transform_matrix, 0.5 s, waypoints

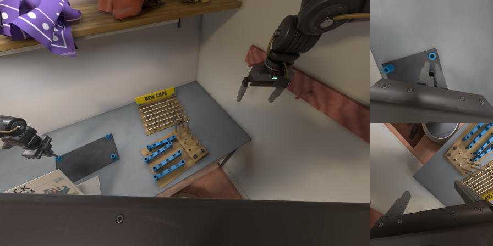R 495 -254 441, 1 0 -100, 0 100 0, 110. L 383 761 105, -2 26 -97, 100 6 0, 11. Base. Head 1 54. Camera 143 3 775, 57 1 -82, 2 -100 0
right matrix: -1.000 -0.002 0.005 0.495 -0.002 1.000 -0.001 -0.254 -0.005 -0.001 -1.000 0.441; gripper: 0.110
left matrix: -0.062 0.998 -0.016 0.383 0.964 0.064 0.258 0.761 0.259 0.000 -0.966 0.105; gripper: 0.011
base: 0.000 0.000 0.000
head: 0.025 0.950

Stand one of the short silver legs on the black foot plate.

right matrix: -1.000 -0.002 0.005 0.495 -0.002 1.000 -0.001 -0.254 -0.005 -0.001 -1.000 0.440
left matrix: -0.048 0.999 -0.013 0.384 0.964 0.050 0.260 0.766 0.260 0.000 -0.966 0.105; gripper: 0.000
